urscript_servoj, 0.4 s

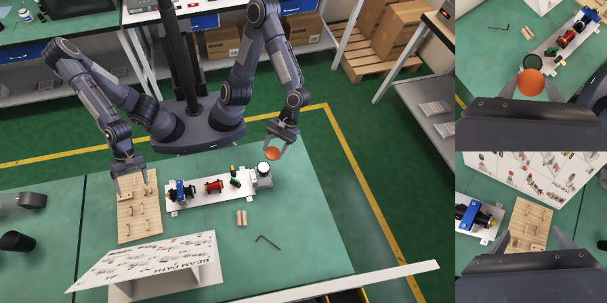R joints -60 -12 -49 133 -64 42 21, 391 -260 175, 54 -10 -84, 36 -87 34, 90. L joints 5 -7 -20 121 16 49 -86, 361 284 178, 37 -41 -83, -74 -67 0, 58. Torso joints 498. Base. Camera 820 74 1049, -50 4 -87, 18 98 -6
servoj([-1.0424, -0.2100, -0.8491, 2.3131, -1.1115, 0.7249, 0.3617]) # right
rq_move(46) # right
servoj([0.0853, -0.1252, -0.3507, 2.1180, 0.2821, 0.8539, -1.4975]) # left
rq_move(120) # left
set_torso([0.498])
set_base([0.000, 0.000, 0.0000])

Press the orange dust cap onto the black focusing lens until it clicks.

servoj([0.0249, 0.0051, -0.3009, 2.0824, 0.3573, 0.8067, -1.5479]) # left
rq_move(143) # left
set_base([0.000, 0.000, 0.0002])
